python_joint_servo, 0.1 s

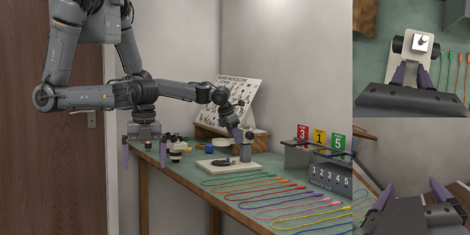R joints -22 -3 20 122 21 -101 35, 269 -379 194, 0 0 -100, -96 -27 0, 94. L joints 8 14 -8 81 -7 -69 -138, 542 322 125, 32 16 -93, 45 -89 0, 32. Torso joints 650. Base. Camera 505 -1591 528, -12 98 -16, 99 12 0
right.servo_j([-0.375, -0.061, 0.345, 2.129, 0.361, -1.770, 0.604])
right.gripper.move(0.094)
left.servo_j([0.143, 0.239, -0.137, 1.406, -0.123, -1.206, -2.403])
left.gripper.move(0.032)
torso.move(0.650)
base.move(0.000, 0.000, 0.000)

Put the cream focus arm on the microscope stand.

right.servo_j([-0.375, -0.061, 0.346, 2.129, 0.361, -1.770, 0.602])
left.servo_j([0.142, 0.243, -0.152, 1.392, -0.115, -1.187, -2.396])
left.gripper.move(0.001)
